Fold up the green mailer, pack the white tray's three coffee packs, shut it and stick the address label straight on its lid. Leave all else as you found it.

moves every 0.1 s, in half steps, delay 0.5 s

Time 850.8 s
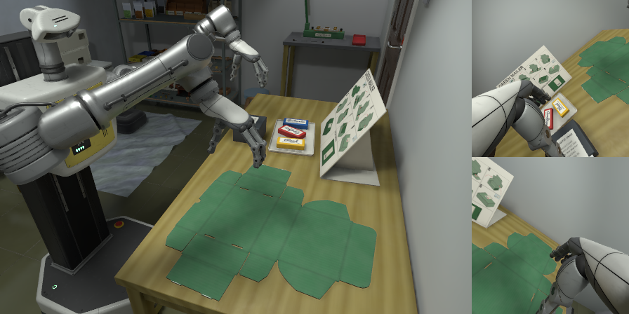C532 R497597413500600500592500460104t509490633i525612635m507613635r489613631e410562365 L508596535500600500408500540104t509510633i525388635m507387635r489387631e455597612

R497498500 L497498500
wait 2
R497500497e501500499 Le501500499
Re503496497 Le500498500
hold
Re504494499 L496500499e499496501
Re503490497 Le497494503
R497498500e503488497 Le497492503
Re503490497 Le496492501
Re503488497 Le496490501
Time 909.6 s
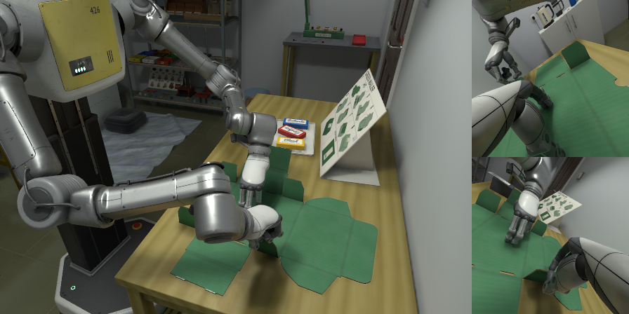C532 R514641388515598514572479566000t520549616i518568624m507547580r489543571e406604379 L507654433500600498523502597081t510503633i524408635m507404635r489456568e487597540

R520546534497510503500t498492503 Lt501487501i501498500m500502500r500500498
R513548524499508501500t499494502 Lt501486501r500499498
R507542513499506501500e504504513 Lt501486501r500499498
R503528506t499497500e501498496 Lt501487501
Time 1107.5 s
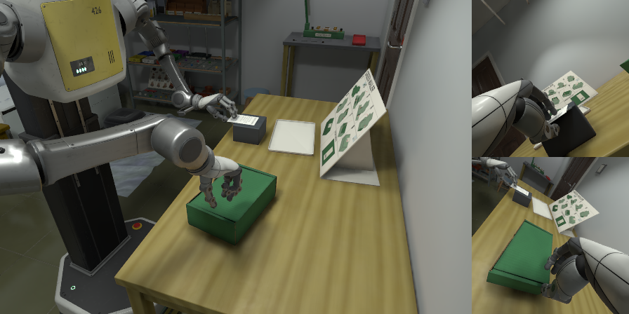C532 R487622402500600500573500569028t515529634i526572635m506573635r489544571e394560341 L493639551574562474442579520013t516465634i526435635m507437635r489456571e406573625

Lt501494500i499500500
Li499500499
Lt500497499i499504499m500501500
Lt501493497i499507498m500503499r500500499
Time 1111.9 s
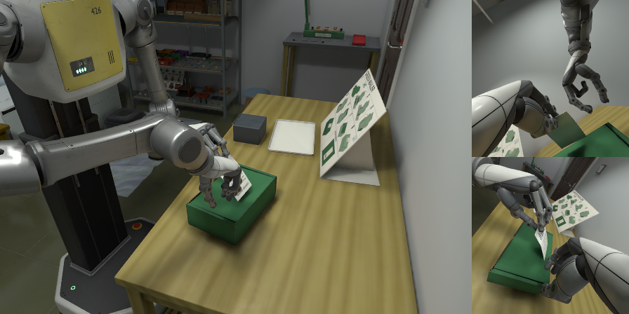C532 R487622402500600500573500569028t515529634i526572635m506573635r489544571e394559341 L487614431567562459447579532000t517456634i526444635m507442634r489454560e426629543

Lt496492497
Lt496492497
L499508504496500501500t496491497
L497526506490500504500t496491497
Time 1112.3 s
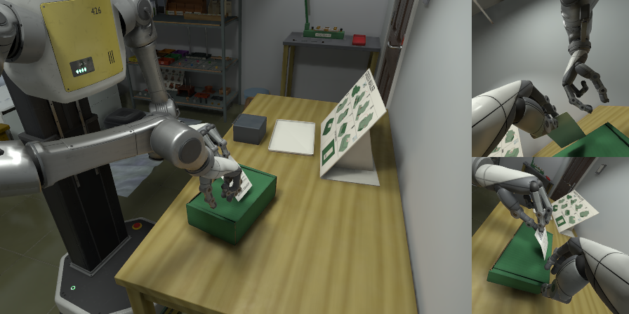C532 R487623401500600500573500569028t515529634i526572635m506573635r489544571e394560341 L487615431567562459447579532000t517456634i526444635m507443634r489454560e427629543

L496538507487500504500t496491497
L492542509492500503500t496491497
R513508524 L489544511t496491497
R541526562 L489542509t496491497
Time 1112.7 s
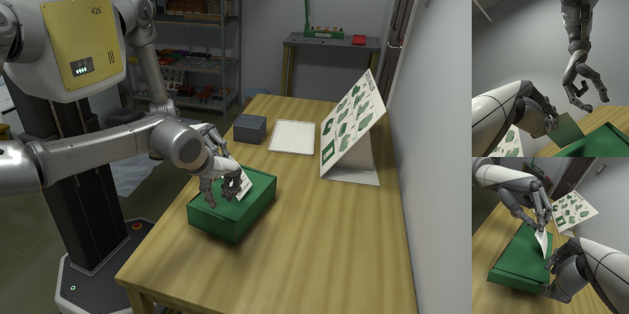C532 R487623401500600500573500569028t515529634i526572635m506573635r489544571e394559341 L487615431567562459447579531000t517457634i526445636m507443634r489454560e426629543

R561538590 L492540509t496491497
R567540598e586546564 L496536507t496491497
R548530577 L496526504t496491497e509498506
R522512538 Lt496491497e509498503
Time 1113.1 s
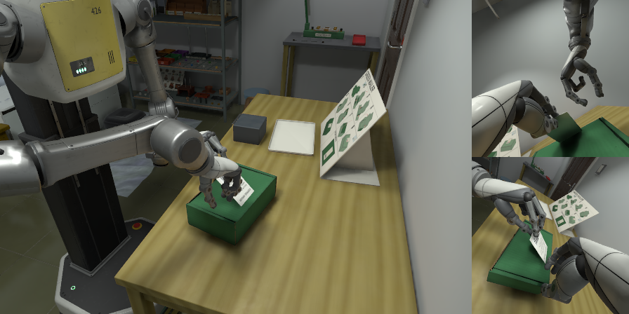C532 R488623402500600500573500568028t515529634i526572635m506573635r489544571e396561342 L486623432566561455445579526000t517456634i526445636m507443634r489454560e424629547

L496500501t496491497
Lt496492497
Lt496492497
Lt496491497
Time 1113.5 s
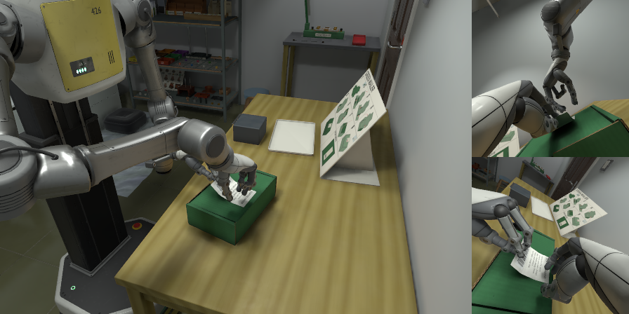C532 R500631420499600500573500569028t515529634i526572635m506573635r489544571e412570354 L485632434566561455445579526000t517456634i526444636m507443634r489454560e424629549

Lt496491497
R500498503 Lt496491497
Lt496492497
Lt496492497
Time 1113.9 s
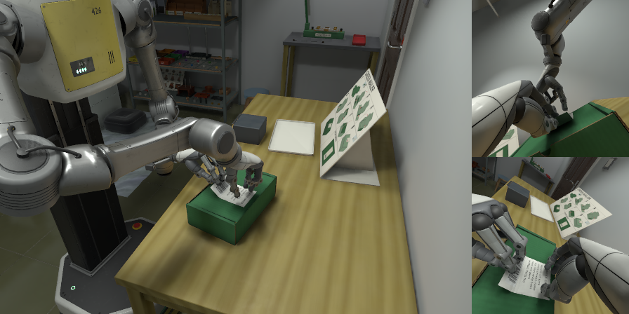C532 R502632422500600500573500569028t515529634i526572635m506573635r489544571e413570355 L484633434566561455445579526000t517456634i526444636m507443634r489454560e425629549

Lt496491497
Lt496491497
R497500503 L497498500t496491497
R497510503 L493498499t496492497
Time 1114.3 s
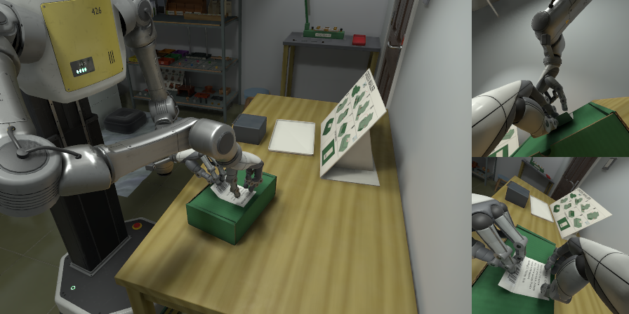C532 R502632422500600500573500569028t515529634i526572635m506573635r489544571e413570355 L484633434566561455445579526000t517456634i526444636m507443634r489454560e424629549

R497520500 L489498497t496492497
R497524500 Lt496491497
R499524501 Lt496491497
R499516501 Lt496491497
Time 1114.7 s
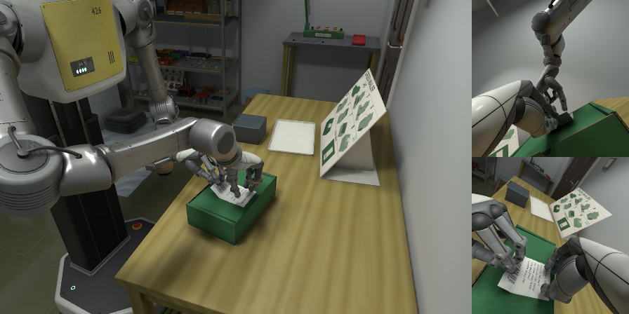C532 R502632422500600500573500569028t515529634i526572635m506573635r489544571e413571355 L484633434566561455445579526000t517456634i526444636m507443634r489454560e424629549

R494510503 Lt496491497
R482492510 Lt496491497
R468474519m501501501 L500500500t496491497
R464482523 Lt496492497
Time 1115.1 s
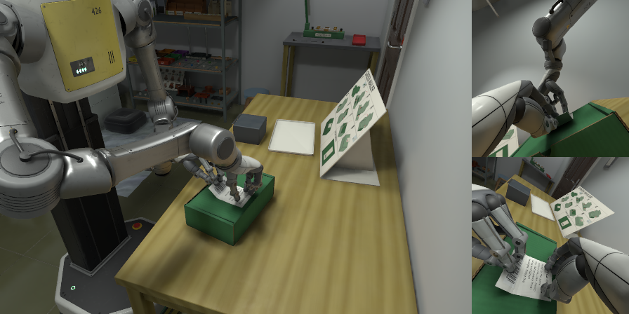C532 R502636422500600500573500569028t515529634i526572635m506572635r489544571e412573356 L483633433566561455445579526000t517456634i526444636m507443634r489454560e424629549

R466506520 Lt496491497
R479524513 Lt496491497
R493532504 Lt496491497
R500522500m499500500 Lt496491497
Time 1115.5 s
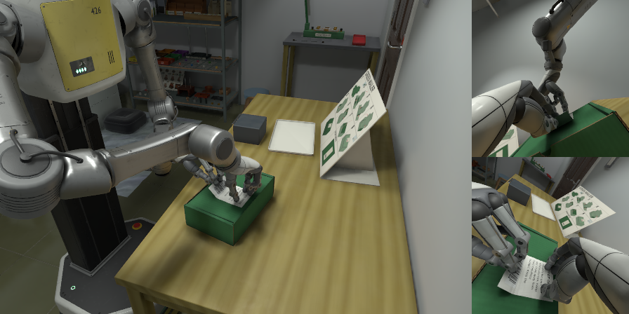C532 R500635424500600500573500569027t515529634i526572635m506573635r489544571e411573355 L483633433566561455445579526000t517456634i526444636m507443634r489454560e424629549

R499520499t500501500 Lt496491496
Lt496491496
Rt500503500m500499500 Lt496491497
Rt501508499i499498500m500498500r500500497 Lt497493498i499503499m500503499
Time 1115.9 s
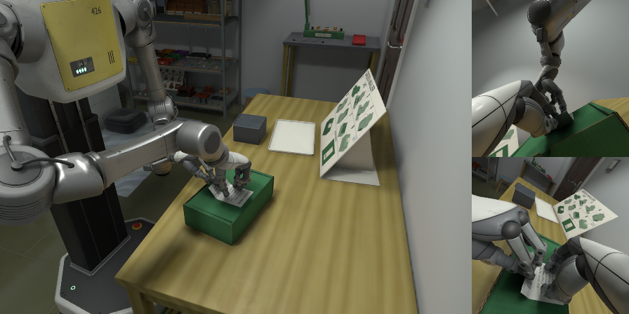C532 R494636427501600500573500569028t515528634i526572635m507572635r489544571e408576355 L483633433566561455445579526000t517457634i526444636m507443634r489454560e424629549

R497522500t501510498i499496499m500496499 Lt499498500i500501500m500501500
R497524500t501510498r500500497 Lt500501500i500499500m500499500
Rt501509499m500499500r500500497
Rt500507499i500499500r500500497 Li500499500m500499500
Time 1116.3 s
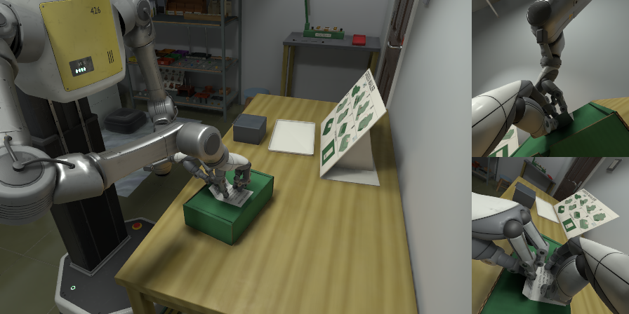C532 R494636427500600500573500569028t515528634i526572635m507572635r489544571e409576355 L483633433566561455445579526000t517457634i526445636m507443634r489454560e424629549

Rt500506499r500501497 Lt500501500i500498500m500498500
Ri500501501m500501501r500501497 Lt500503500i500496500m500496500
Rt500504500m500502501 L497498503t499507499i500491500m500493500r500501503
Rt500504500m500503501 L493500507t499509500i500491500m500494501r500501506
